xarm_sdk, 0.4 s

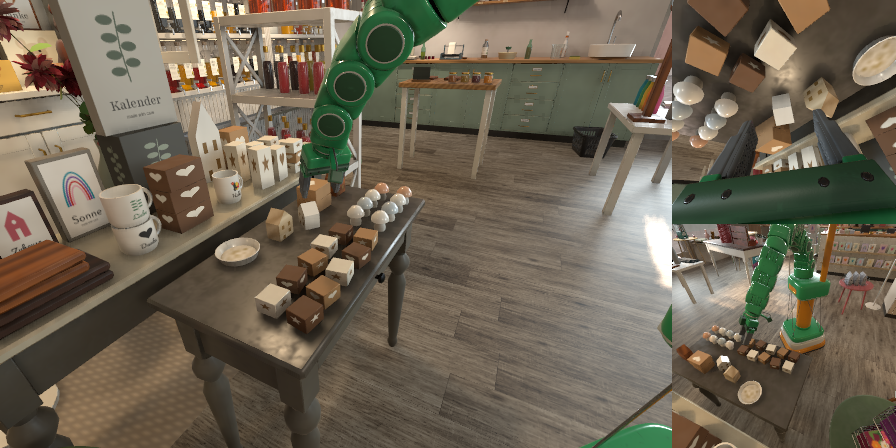R 659 552 828, 47 6 -88, -10 99 1, 67. Camera -47 718 1125, 84 -24 -48, -29 -96 -3
arm.set_servo_cartesian([659.2, 552.5, 827.7, 179.4, 28.0, -174.3])
arm.set_gripper_position(610)

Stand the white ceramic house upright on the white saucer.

arm.set_servo_cartesian([746.8, 558.2, 784.7, 179.8, 32.0, -172.9])
